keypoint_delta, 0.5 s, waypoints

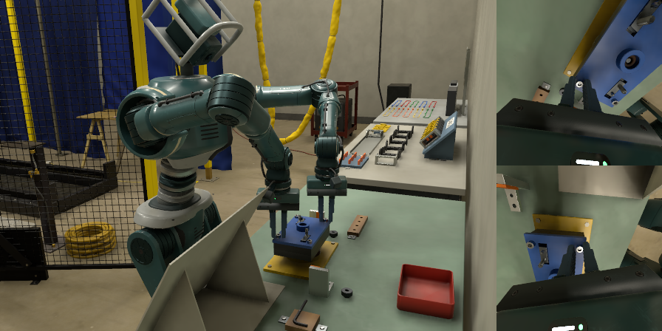R 67 510 1127, 0 100 0, -99 0 13, 15. L 211 511 1227, 0 100 0, -99 0 11, 15. Base. Camera 1434, -1 27 96, 100 3 0

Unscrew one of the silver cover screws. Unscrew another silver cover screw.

R500500499474501473525500532 L500500500525500530474500470
